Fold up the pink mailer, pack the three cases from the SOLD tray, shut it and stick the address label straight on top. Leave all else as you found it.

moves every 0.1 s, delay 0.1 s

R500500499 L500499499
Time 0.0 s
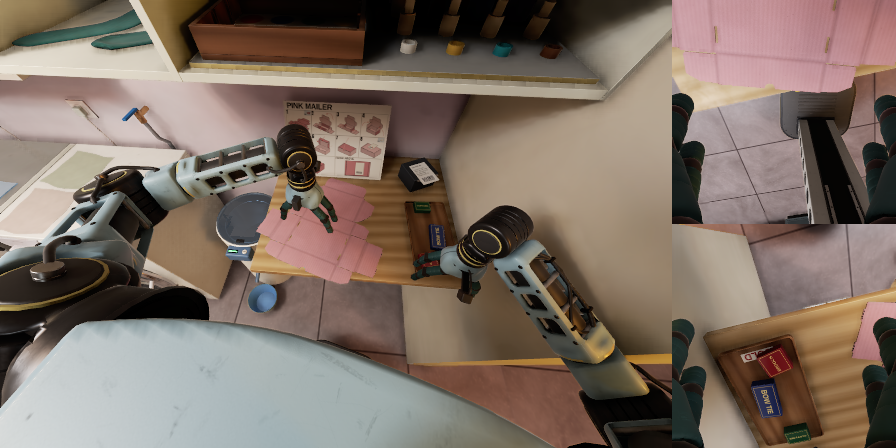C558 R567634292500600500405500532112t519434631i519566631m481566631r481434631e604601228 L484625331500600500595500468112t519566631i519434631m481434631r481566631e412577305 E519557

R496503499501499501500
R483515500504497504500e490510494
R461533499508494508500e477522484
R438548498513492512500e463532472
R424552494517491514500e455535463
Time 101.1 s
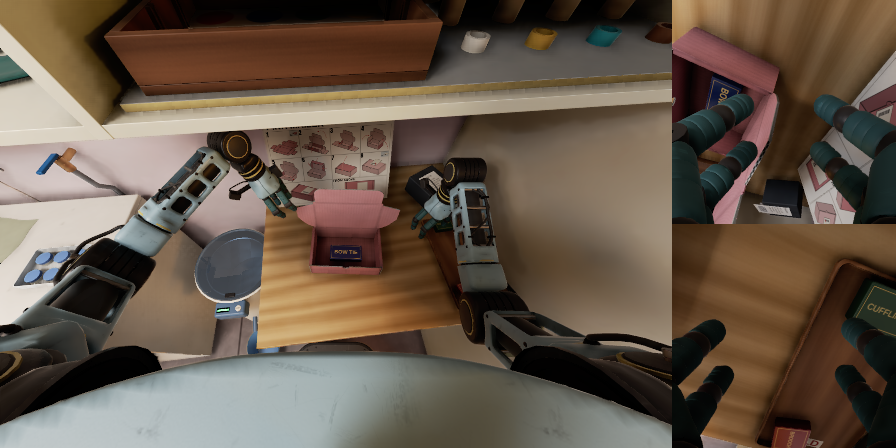C558 R578649340500600499589501545074t518455631i519545631m481545632r481455632e574610265 L466630343534594500462514591038t519527631i519473631m481473631r481527631e409590278 E500558

R553542525501523499500
R533540515502515499500
hold
hold
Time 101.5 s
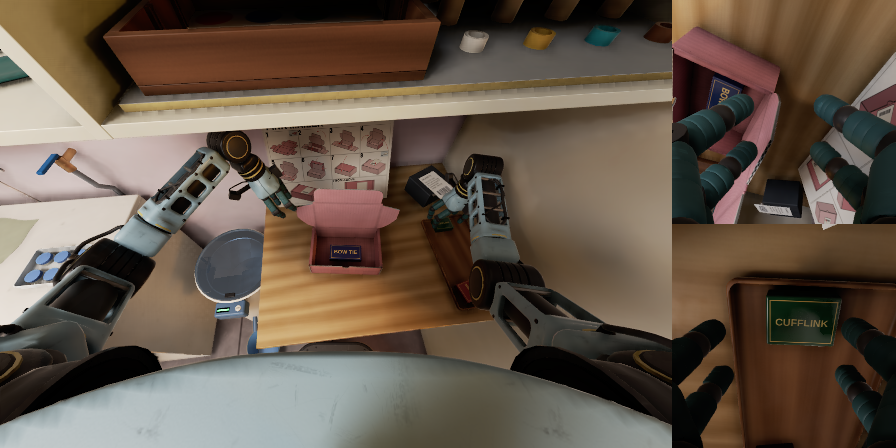C558 R594657349499600498598501520074t518455631i519545631m481545632r481455632e578602275 L466630343534594500462514591038t519527631i519473631m481473631r481527631e408590278 E500558

hold
hold
hold
hold
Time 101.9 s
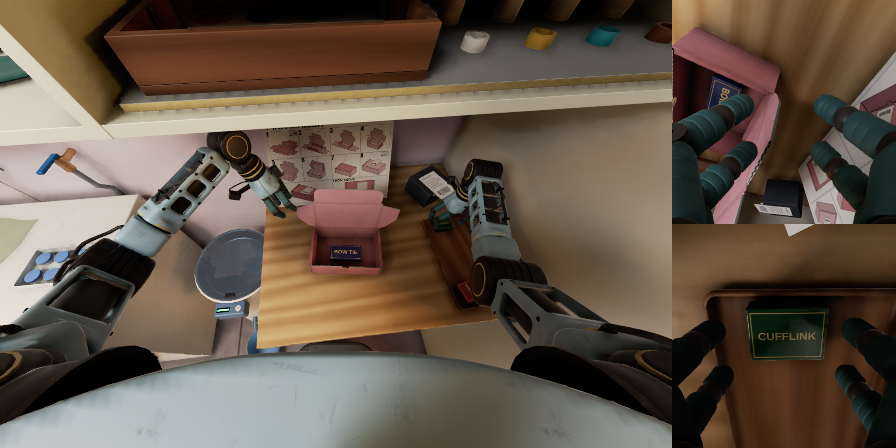C558 R597662350500600500599500516074t518455631i519545631m481545632r481455632e578601276 L466630343534594500462514591038t519527631i519473631m481473631r481527631e409590278 E500558

hold
hold
R499499499
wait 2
R501507500500502500500t500497500i500504500m500503500r500497500
R503515501500503500500
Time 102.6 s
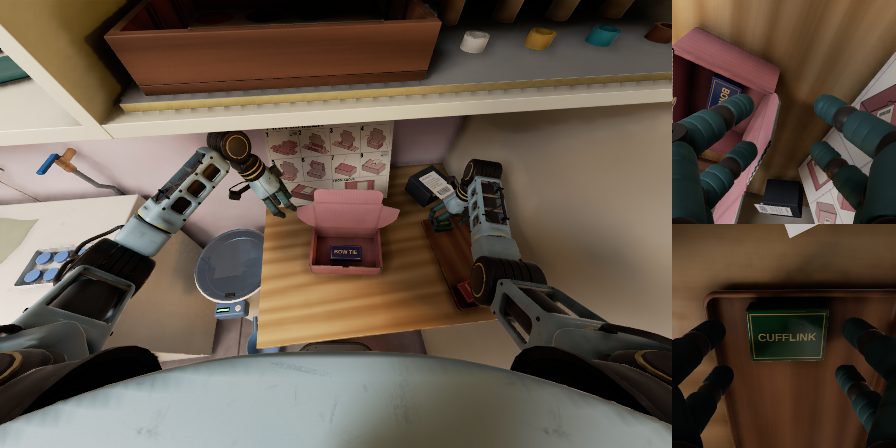C558 R597662350500600500599500516074t518455631i519545631m481545632r481455632e578601276 L466630343534594500462514591038t519527631i519473631m481473631r481527631e409590278 E500558

R503521501i500503500
R502521501500502500500
R500515500
hold
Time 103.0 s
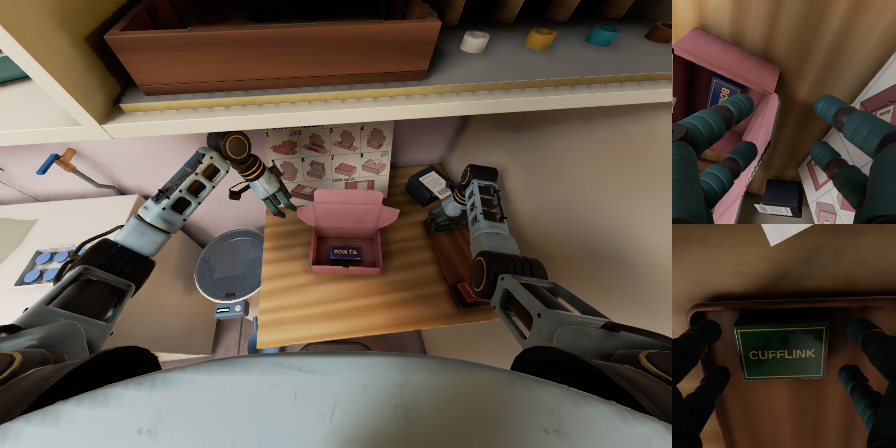C558 R598667351500600500599500513080t518452631i519548631m481548632r481452632e578599278 L466630343534594500462514591038t519527631i519473631m481473631r481527631e409590278 E500558

hold
R500500498
hold
hold
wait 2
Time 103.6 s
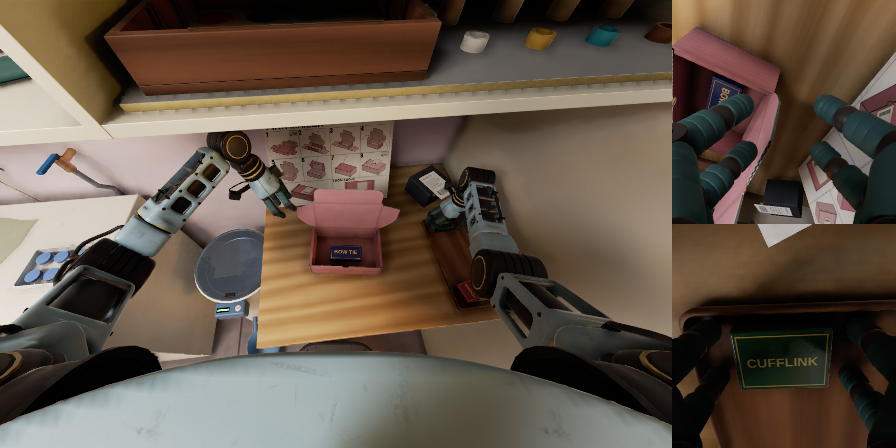C558 R598670351500600500599500513080t518452631i519548631m481548632r481452632e578599278 L466630343534594500462514591038t519527631i519473631m481473631r481527631e409590278 E500558

hold
hold
R500498498
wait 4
Rt500512500i500489500m500490500r500510500
hold
Rt500512500i500489500m500490500r500510500
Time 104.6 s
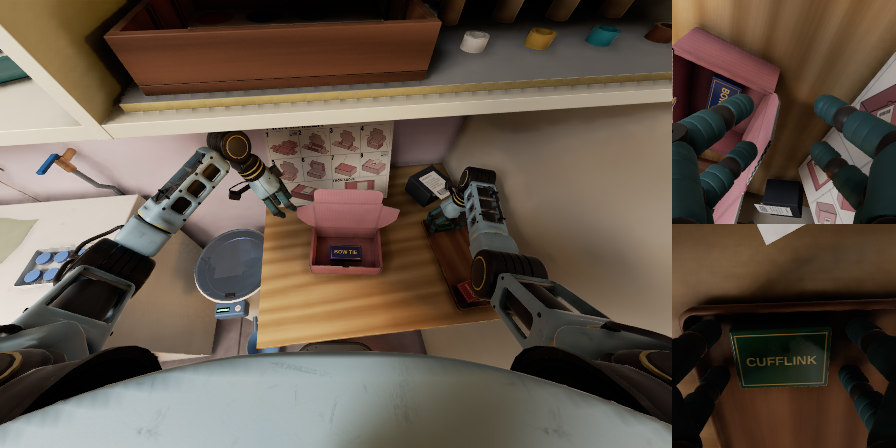C558 R598669351500600500599500513080t518452631i519548631m481548632r481452632e578599278 L466630343534594500462514591038t519527631i519473631m481473631r481527631e409590278 E500558

Ri500489499m500489499r500510499
Rt500501500i500498500m500498500r500501500
Rt500506499i500492499m500493499r500506499
Rt500511498i500486498m500487498r500513498
Ri500484498m500485498r500515498
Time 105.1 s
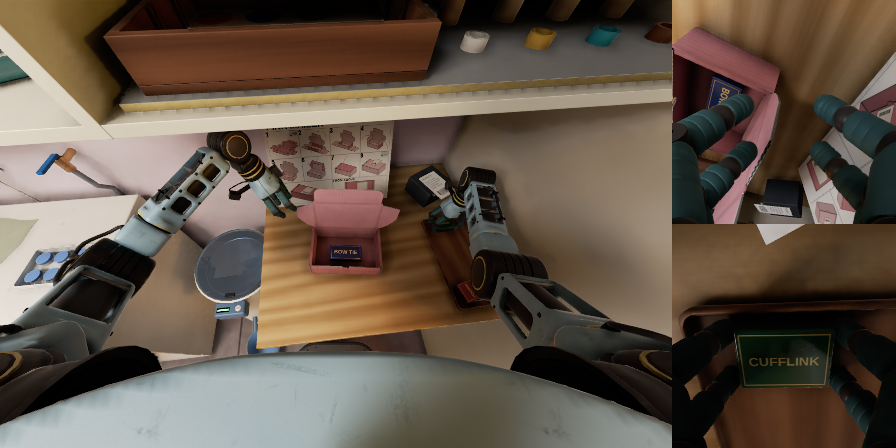C558 R598669351500600500599500513058t518463631i519538631m481538631r481463631e578599278 L466630343534594500462514591038t519527631i519473631m481473631r481527631e409590278 E500558

Rt500511499
Ri500484498m500485498
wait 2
R499487498
R499473498500498500500
R495452497500491500500
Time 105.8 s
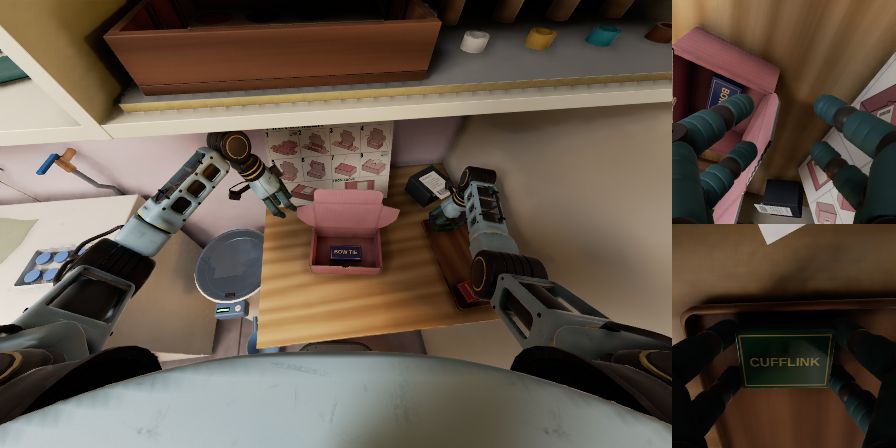C558 R598668351500600500599500513056t518464631i519537631m481537631r481464631e578599278 L466630343534594500462514591038t519527631i519473631m481473631r481527631e409590278 E500558

R488439493500482500500
R468444484500475500500
R448460472500471500500
R432477462499470500500
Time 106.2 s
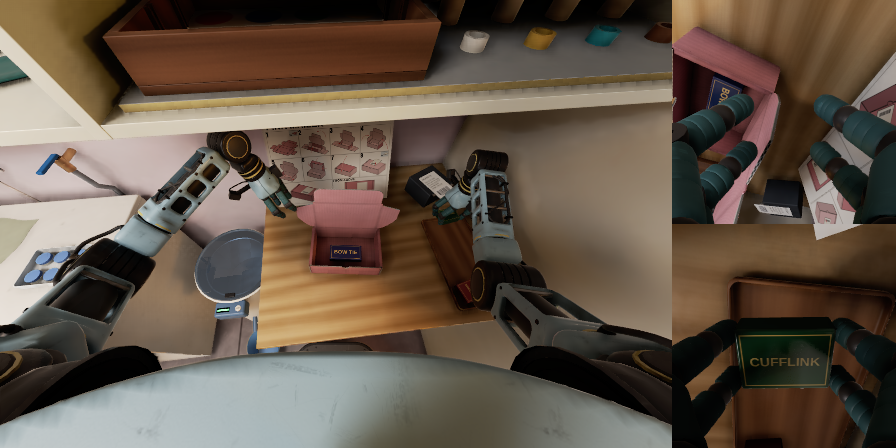C558 R593652349501600501596499530056t518464631i519537631m481537631r481464631e578602274 L466630343534594500462514591038t519527631i519473631m481473631r481527631e408590278 E500558

R426488454499470500500e484526462
R431493444499469501500
R440496435499469501500
R441498435499468501500
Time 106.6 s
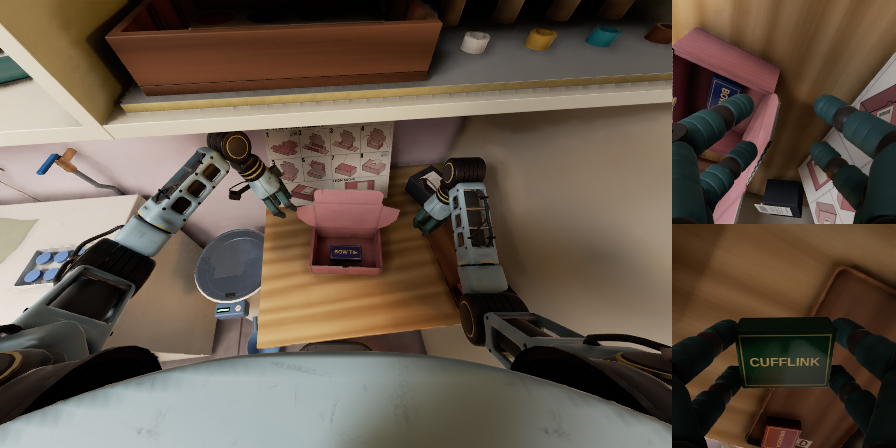C558 R572648336501600501581498558056t518464631i519537631m481537631r481464631e574611262 L466630343534594500462514591038t519527631i519473631m481473631r481527631e409590278 E500558

R436500443499467501500
R426500462498467501500
R417501480498468501500
R412501495499470501500
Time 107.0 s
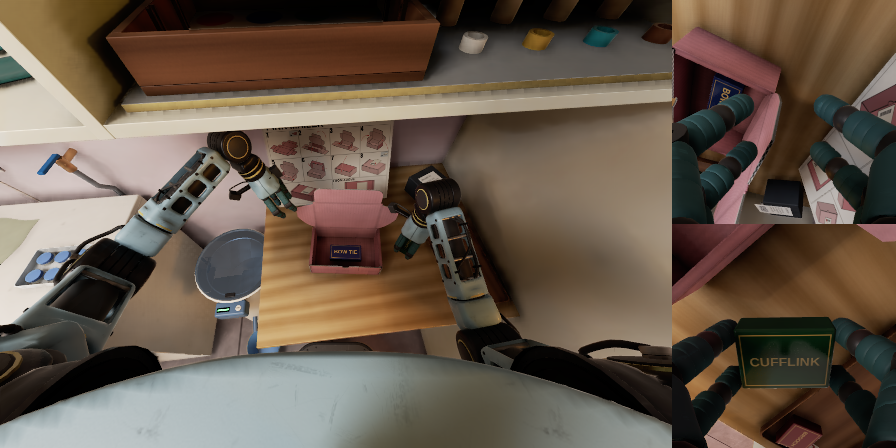C558 R552648320501600501557499582056t518464631i519537631m481537631r481464631e571616249 L466630343534594500462514591038t519527631i519473631m481473631r481527631e409591278 E500558

R409501502499470501500
R409500504500471501500
R410500505500471501500
R415507505500473501500
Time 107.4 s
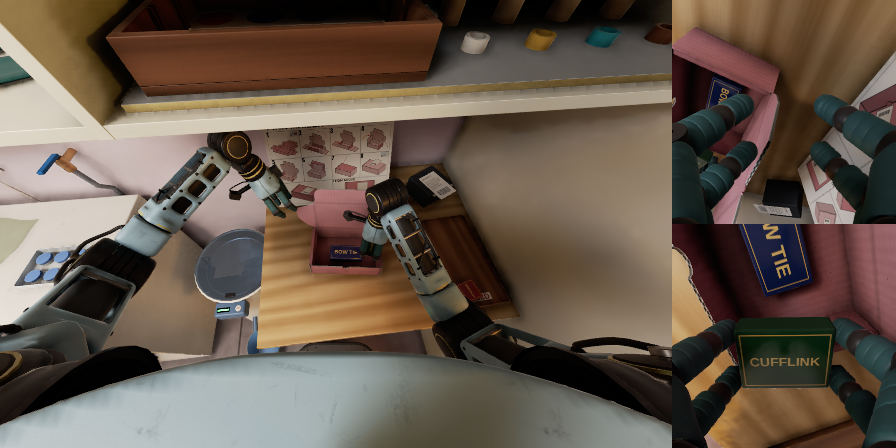C558 R526648320501600500530500595056t518464631i519537631m481537631r481464631e562615255 L466630343534594500462514591038t519527631i519473631m481473631r481527631e409590278 E500558

R425517507500476501500
R447532508501483501500
R470543509501490501500
R487543507
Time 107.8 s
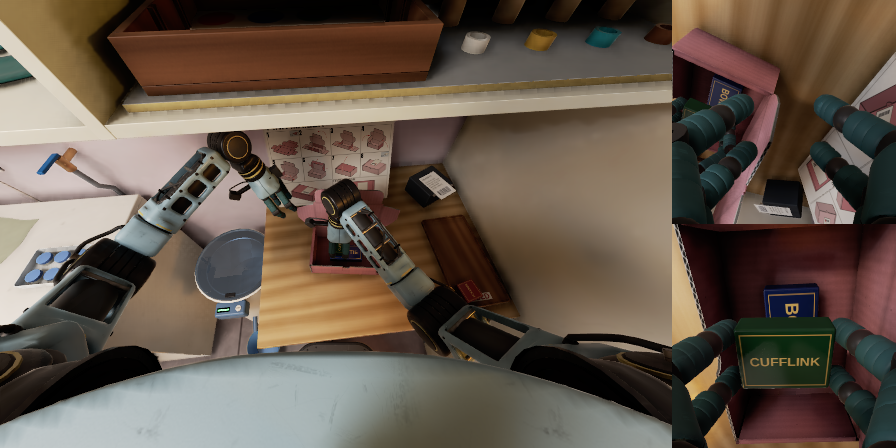C558 R504654323501600499507501600056t518464631i519537631m481537631r481464631e551611263 L466630343534594500462514591038t519527631i519473631m481473631r481527631e409590278 E500558

R497536504
R500522501
hold
hold
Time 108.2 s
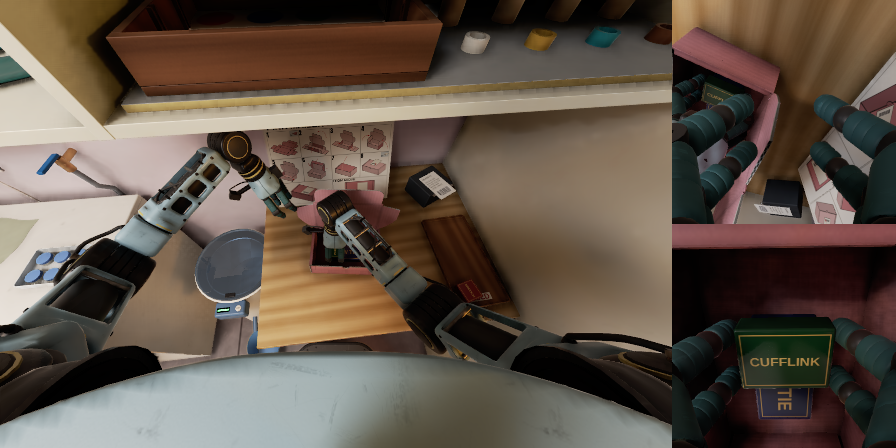C558 R502665325500600500504500600056t518464631i519537631m481537631r481464631e548611263 L466630343534594500462514591038t519527631i519473631m481473631r481527631e409591278 E500558

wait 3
R501501499t500505499i500492499m500493499r500506499
Rt500501500i500501500m500501500r500501500
Rt500498500i500502500m500502500r500498500
Rt500496500i500504500m500504500r500496500
Rt500494500i500505500m500505500r500494500
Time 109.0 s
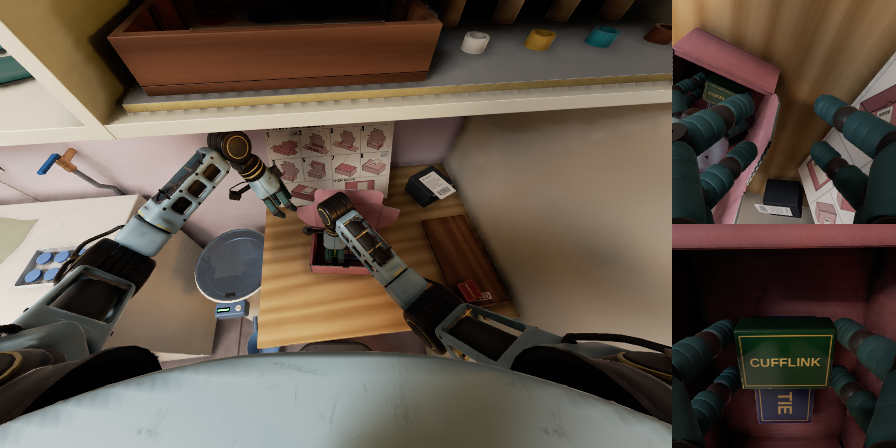C558 R502665325500600500504500600059t518463631i519539631m481539631r481463631e548611263 L466630343534594500462514591038t519527631i519473631m481473631r481527631e409591278 E500558

hold
Ri500502500m500501500
Rr500499500
R501484498i500499500
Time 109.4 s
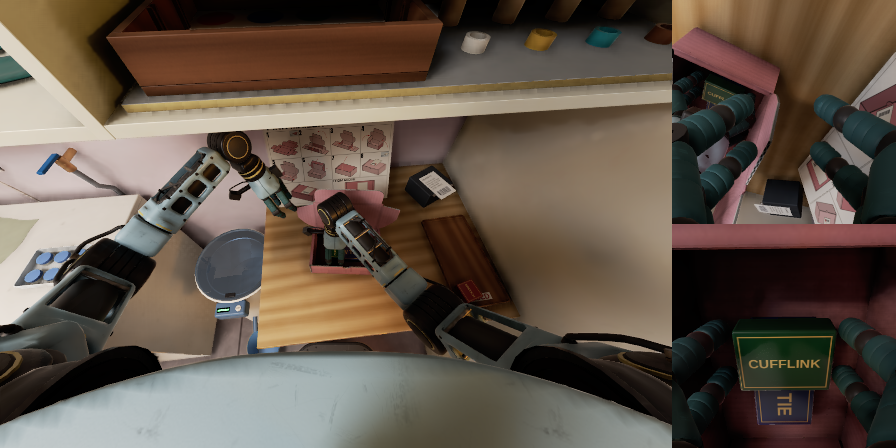C558 R502666325500600500504500600069t518458631i519543631m481543631r481458631e548611263 L466630343534594500462514591038t519527631i519473631m481473631r481527631e409591278 E500558

R502458496
R516445491500505500500
R539451484500512500500
R563468477500520500500
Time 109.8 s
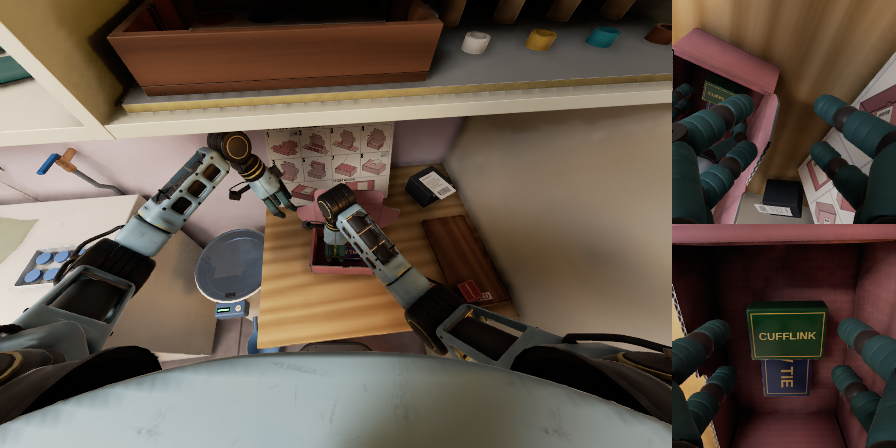C558 R504655323500600501506499600069t518458631i519542631m481542631r481458631e549611263 L466630343534594500462514591038t519527631i519473631m481473631r481527631e409590278 E500558

R579485473499526500500e544518465
R587495471499529499500
R590500471499530499500
R591502470499530499500
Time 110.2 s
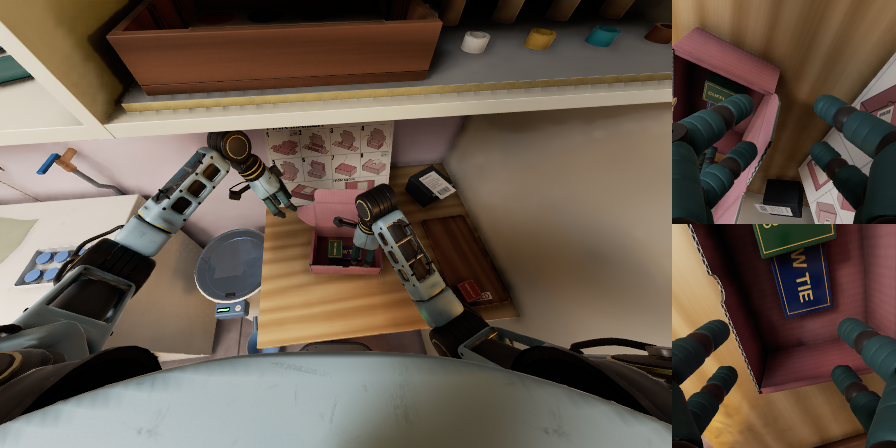C558 R526649316499600501531500595069t518458631i519542631m481542631r481458631e560616253 L466630343534594500462514591038t519527631i519473631m481473631r481527631e409590278 E500558

R591502470499531499500
R591502470499531498500
R590502470499531498500
R591502470499531498500
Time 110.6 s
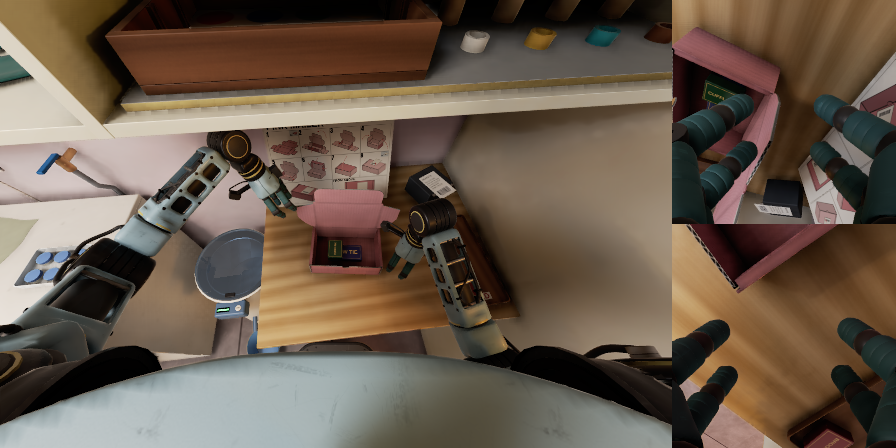C558 R553650307498600500560501580069t518458631i519542631m481542631r481458631e572618238 L466630343534594500462514591038t519527631i519473631m481473631r481527631e409590278 E500558

R591503470500531498500
R591502470500530498500
R590503470500530498500
R582513472499527499500
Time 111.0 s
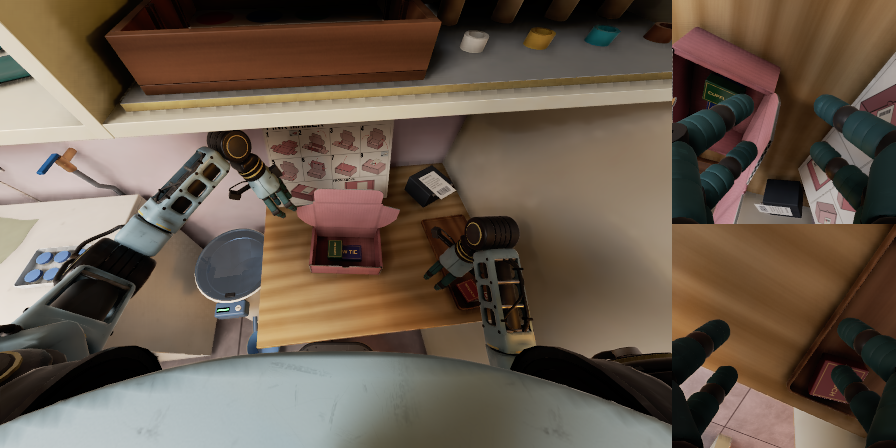C558 R579651299499600501582501557069t518458631i519542631m481542631r481458631e578617226 L466630343534594500462514591038t519527631i519473631m481473631r481527631e409590278 E500558

R569532476499523499500
R549539482500516499500
R529532488
hold
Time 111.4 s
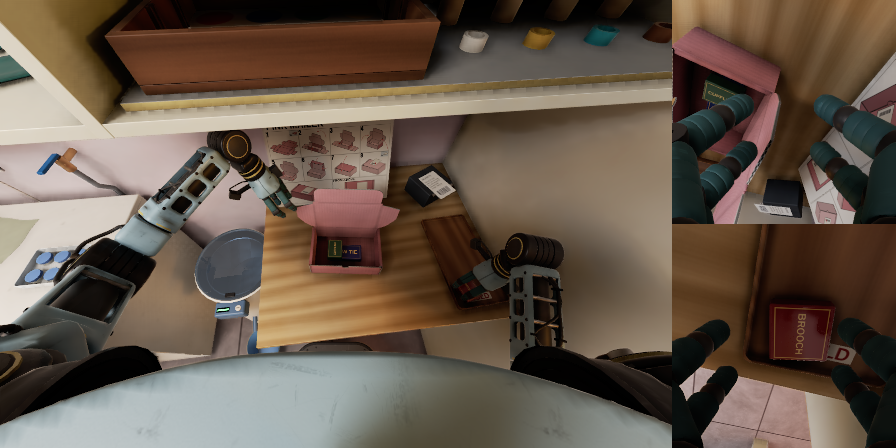C558 R599659292499600500593501537069t518458631i519542631m481542631r481458631e580615220 L466630344534594500462514591038t519527631i519473631m481473631r481527631e409590278 E500558

R505507497500502498500
hold
R500500499
hold
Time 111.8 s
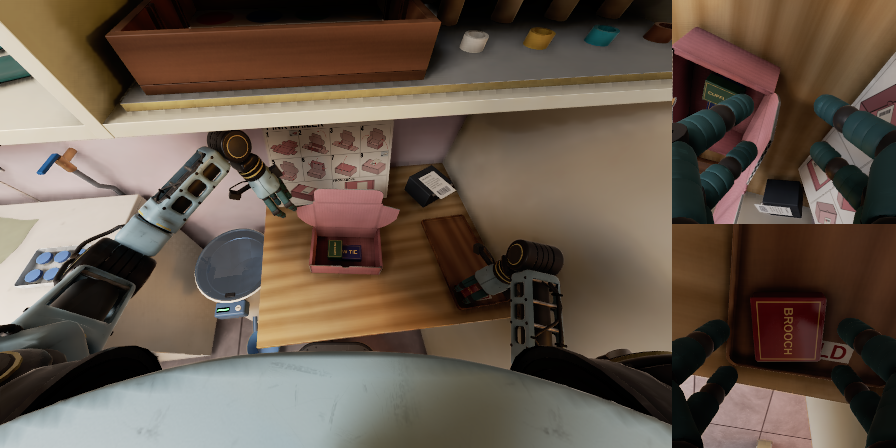C558 R602662291500600500594500535069t518458631i519542631m481542631r481458631e579615218 L466630344534594500462514591038t519527631i519473631m481473631r481527631e409590278 E500558

R501503499t500503500i500496500m500496500r500504500
R504510499t500507500i500490500m500490500r500510500
R505516499t500503500i500496500m500496500r500504500
R505520499t500499500i500501500m500501500r500499500
R503518499
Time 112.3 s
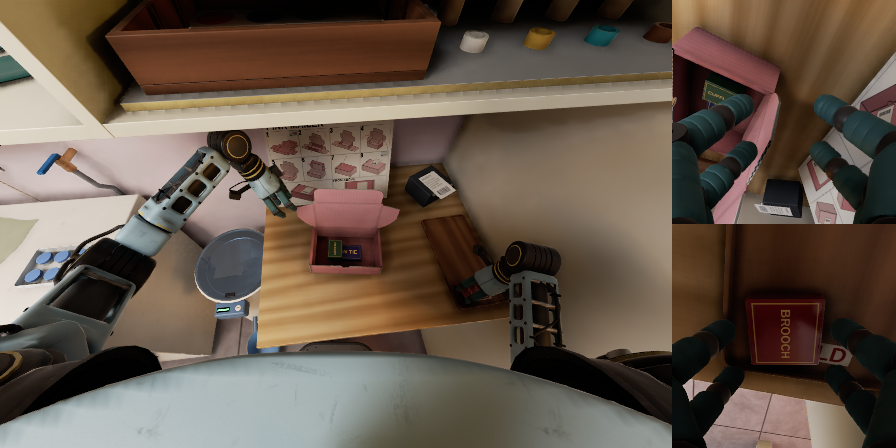C558 R603664291500600500594500535058t518462631i519536631m481536631r481464631e579615218 L466630344534594500462514591038t519527631i519473631m481473631r481527631e409590278 E500558

hold
Rr500498500
hold
hold
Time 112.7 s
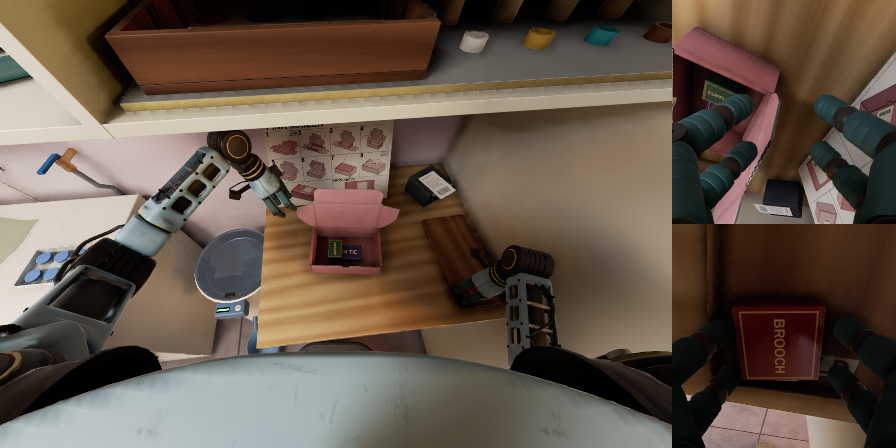C558 R603669291500600500594500535064t518459631i519540631m481540631r481460631e579615218 L466630343534594500462514591038t519527631i519473631m481473631r481527631e409590278 E500558

hold
Rt500512500i500488500m500488500r500512500
Rt500504500i500495500m500495500r500505500
Rt500504500
Rt500502500i500497500m500497500r500502500
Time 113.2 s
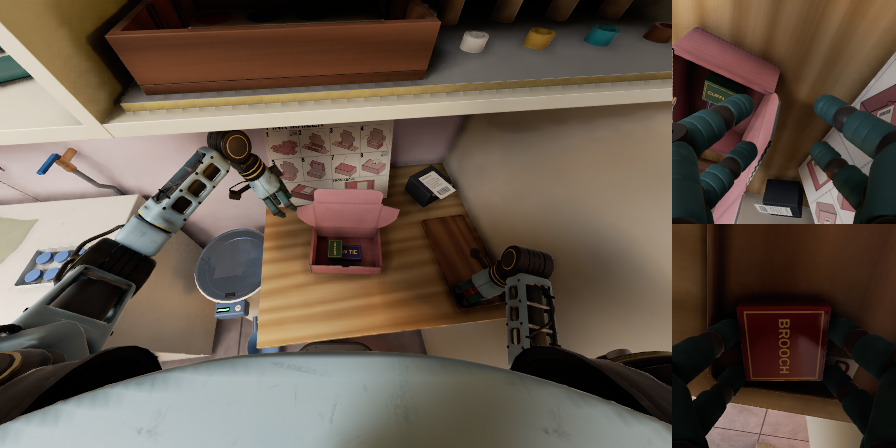C558 R603669291500600500594500535054t518465631i519535631m481535631r481465631e579615218 L466630343534594500462514591038t519527631i519473631m481473631r481527631e409590278 E500558

Rt500507499i500490498m500490498r500510498
Rt500511498i500484497m500484497r500517497
Rt500512498i500482496m500482496r500519496
hold
Rr500517497
Ri500483497
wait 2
R499487499
R498472500500498500500
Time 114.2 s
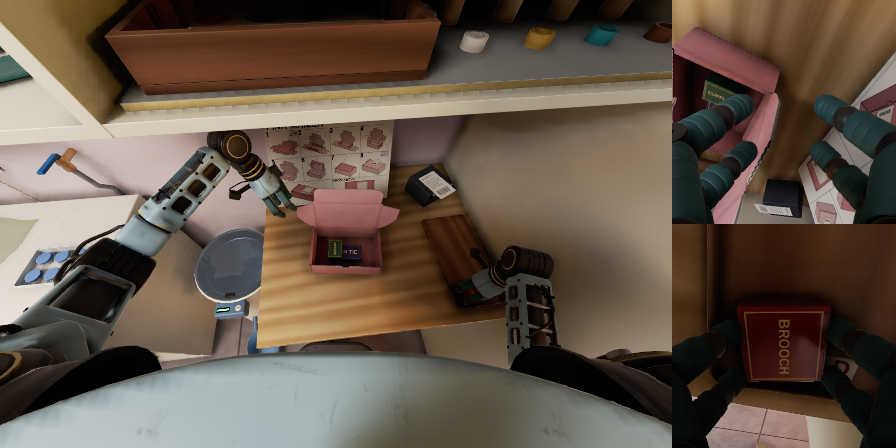C558 R603669291500600500594500535050t518467631i519533631m481533631r481467631e579615218 L466630343534594500462514591038t519527631i519473631m481473631r481527631e409590278 E500558

R493451502500490500500
R483438505500480500500
R462446513500472501500
R440464520500468501500e510500520
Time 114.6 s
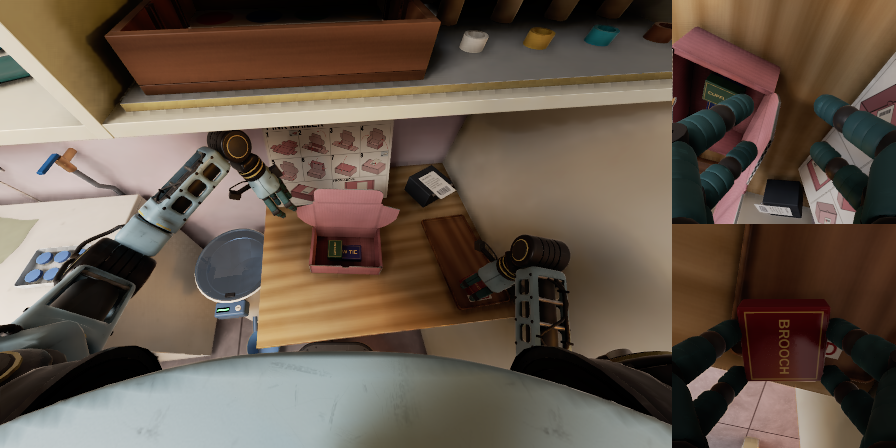C558 R602657292501600500591499542050t518467631i519533631m481533631r481467631e581614219 L466630343534594500462514591038t519527631i519473631m481473631r481527631e409590278 E500558

R423482526499467501500
R414492529500467500500
R411496531500467500500
R410497531500467501500
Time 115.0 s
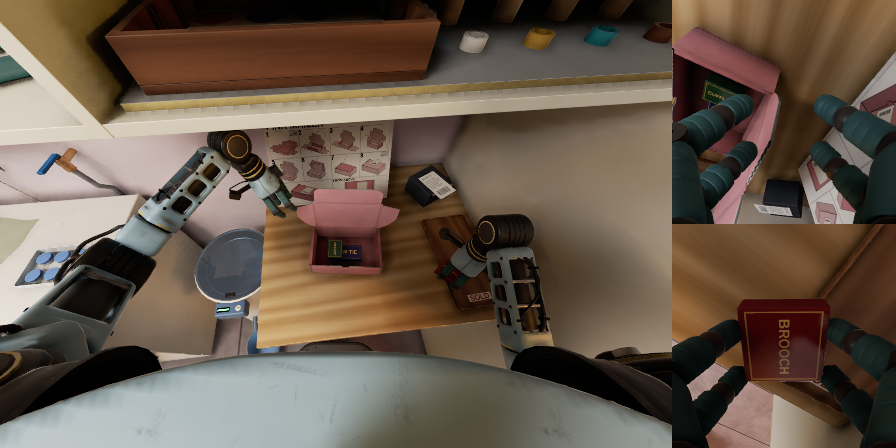C558 R579649300501600500569500572050t518467631i519533631m481533631r481467631e583615226 L466630344534594500462514591038t519527631i519473631m481473631r481527631e409590278 E500558

R410498531500467501500
R409498530500468501500
R410498531501468501500
R410498531501468501500
